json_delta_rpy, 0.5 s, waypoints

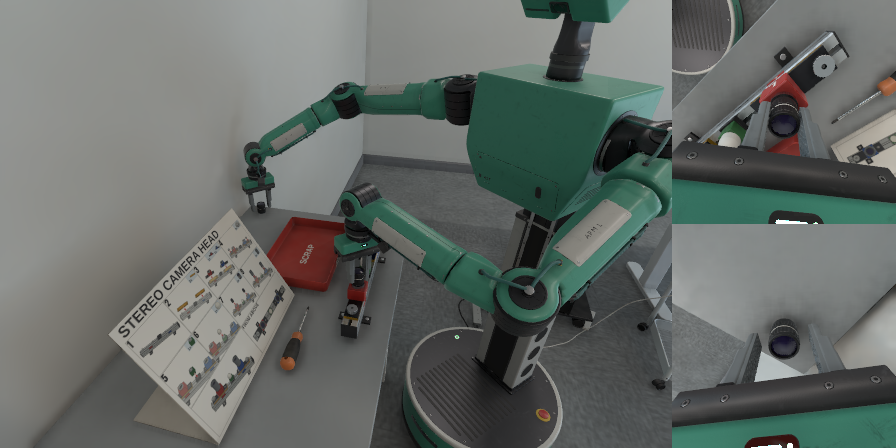R 557 -717 29, 0 0 -100, 100 -1 0, 53. L 533 -94 128, 0 0 -100, 100 -10 0, 30. Base. Camera 950 507 744, -43 -73 -54, -86 51 -1

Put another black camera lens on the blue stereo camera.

{"right": {"position": {"x": 0.0, "y": 0.8, "z": -2.7}, "rotation": {"roll": 0.0, "pitch": -0.1, "yaw": 0.0}, "grip": 0.12}, "left": {"position": {"x": 0.1, "y": 0.5, "z": -0.7}, "rotation": {"roll": 0.1, "pitch": 0.1, "yaw": 0.0}, "grip": 0.18}}
